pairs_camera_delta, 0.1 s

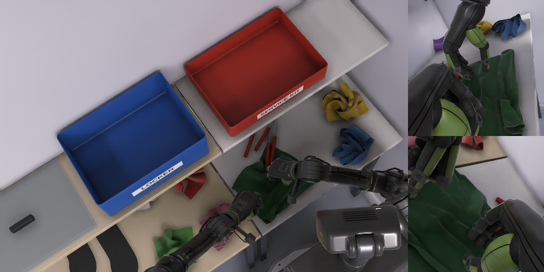R 258 151 1960, 14 38 91, -87 -40 30, 20, tips 15 30 124, 21 65 125, 4 64 125, -13 65 122, -28 68 109. L 189 236 1927, 48 19 85, -39 92 2, 0, tips 21 -44 80, 17 -46 124, 7 -44 75, -10 -40 66, -22 -38 60. Base. Camera 1932, -10 -37 -92

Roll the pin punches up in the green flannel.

R: position x=-1 y=+5 z=+7 grip=+1 thumb thumb_x=+0 thumb_y=+0 thumb_z=+0 index index_x=+0 index_y=+0 index_z=+0 middle middle_x=+0 middle_y=+0 middle_z=+0 ring ring_x=+0 ring_y=+0 ring_z=+0 little little_x=+0 little_y=+0 little_z=+0 | L: position x=+1 y=+1 z=+9 rotation rx=+1.7 ry=+4.1 rz=+4.2 thumb thumb_x=+0 thumb_y=+0 thumb_z=+0 index index_x=+0 index_y=-1 index_z=+1 middle middle_x=-1 middle_y=+1 middle_z=+1 ring ring_x=+0 ring_y=+0 ring_z=+0 little little_x=+0 little_y=+0 little_z=+0 | base forward=+0 left=+0 turn_left=+0.0
